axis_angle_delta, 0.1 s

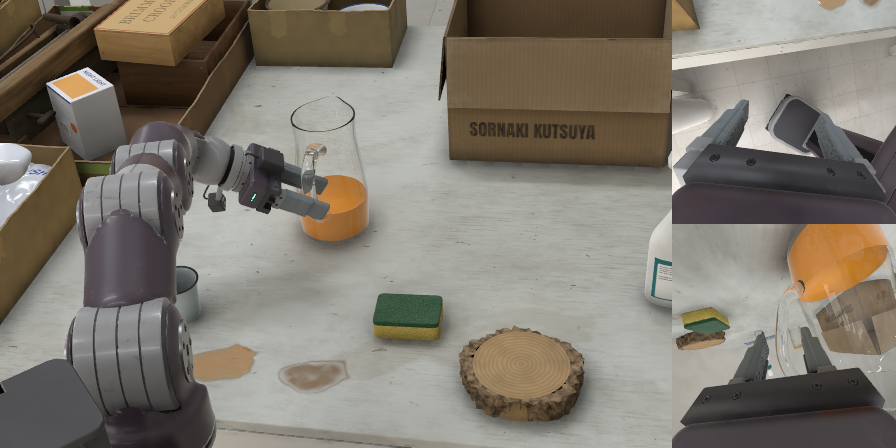R 468 -623 123, -35 -77 -53, 86 -49 14, 46. L 340 2 187, 6 -43 -90, -92 -38 12, 94. Camera -682 -25 993, 72 -39 -58, -53 -84 -10

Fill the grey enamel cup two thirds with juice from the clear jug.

right position: 0.0 -0.1 0.0; gripper: 4.3
left position: 0.0 0.0 0.0; rotation: -0.66 -0.75 0.02 0.1
